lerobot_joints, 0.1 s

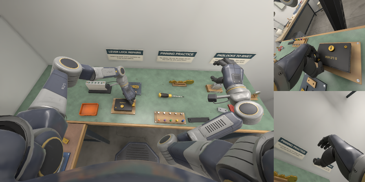R joints -38 17 89 123 50 -66 -53, 479 -357 355, 77 -4 -64, 64 -3 77, 50, tips 15 14 124, 21 79 126, 4 79 125, -12 80 122, -28 82 109. L joints 13 73 -127 45 -37 68 54, 452 84 34, 1 0 -100, 76 65 1, 6, tips 18 -32 106, 18 -62 108, 6 -43 74, -10 -40 66, -21 -39 59. Torso joints 773. Base. Head 3 58. Camera 103 5 739, 53 3 -85, 5 -100 0
{"right_j1.pos": -37.8, "right_j2.pos": 17.0, "right_j3.pos": 89.2, "right_j4.pos": 123.4, "right_j5.pos": 49.8, "right_j6.pos": -66.0, "right_j7.pos": -53.0, "right_grip.pos": 52, "right_thumb_x.pos": 14.5, "right_thumb_y.pos": 14.2, "right_thumb_z.pos": 124.5, "right_index_x.pos": 21.0, "right_index_y.pos": 79.3, "right_index_z.pos": 125.7, "right_middle_x.pos": 4.1, "right_middle_y.pos": 79.5, "right_middle_z.pos": 125.2, "right_ring_x.pos": -12.4, "right_ring_y.pos": 80.1, "right_ring_z.pos": 121.7, "right_little_x.pos": -27.5, "right_little_y.pos": 81.8, "right_little_z.pos": 109.4, "left_j1.pos": 12.6, "left_j2.pos": 72.5, "left_j3.pos": -127.5, "left_j4.pos": 45.1, "left_j5.pos": -37.3, "left_j6.pos": 67.8, "left_j7.pos": 53.6, "left_grip.pos": 6, "left_thumb_x.pos": 17.9, "left_thumb_y.pos": -31.7, "left_thumb_z.pos": 105.9, "left_index_x.pos": 17.9, "left_index_y.pos": -62.3, "left_index_z.pos": 107.6, "left_middle_x.pos": 6.1, "left_middle_y.pos": -43.3, "left_middle_z.pos": 74.0, "left_ring_x.pos": -9.6, "left_ring_y.pos": -40.1, "left_ring_z.pos": 65.7, "left_little_x.pos": -21.0, "left_little_y.pos": -39.5, "left_little_z.pos": 59.3, "t1.pos": 772.8, "forward.pos": 0.0, "left.pos": 0.0, "turn_left.pos": 0.0, "pan.pos": 3.1, "tilt.pos": 58.0}

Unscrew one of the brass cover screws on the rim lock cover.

{"right_j1.pos": -37.7, "right_j2.pos": 17.1, "right_j3.pos": 89.1, "right_j4.pos": 123.5, "right_j5.pos": 49.8, "right_j6.pos": -66.1, "right_j7.pos": -52.9, "right_grip.pos": 52, "right_thumb_x.pos": 14.6, "right_thumb_y.pos": 13.8, "right_thumb_z.pos": 124.5, "right_index_x.pos": 21.0, "right_index_y.pos": 79.5, "right_index_z.pos": 125.7, "right_middle_x.pos": 4.0, "right_middle_y.pos": 79.0, "right_middle_z.pos": 125.4, "right_ring_x.pos": -12.4, "right_ring_y.pos": 79.9, "right_ring_z.pos": 121.7, "right_little_x.pos": -27.4, "right_little_y.pos": 82.2, "right_little_z.pos": 108.7, "left_j1.pos": 1.3, "left_j2.pos": 70.5, "left_j3.pos": -125.7, "left_j4.pos": 33.3, "left_j5.pos": -45.3, "left_j6.pos": 83.2, "left_j7.pos": 35.0, "left_grip.pos": 6, "left_thumb_x.pos": 17.9, "left_thumb_y.pos": -31.6, "left_thumb_z.pos": 105.9, "left_index_x.pos": 18.6, "left_index_y.pos": -62.3, "left_index_z.pos": 107.5, "left_middle_x.pos": 6.1, "left_middle_y.pos": -43.5, "left_middle_z.pos": 74.3, "left_ring_x.pos": -9.6, "left_ring_y.pos": -40.0, "left_ring_z.pos": 65.7, "left_little_x.pos": -20.7, "left_little_y.pos": -39.5, "left_little_z.pos": 59.3, "t1.pos": 772.2, "forward.pos": -0.1, "left.pos": 0.0, "turn_left.pos": 0.0, "pan.pos": 3.2, "tilt.pos": 58.0}
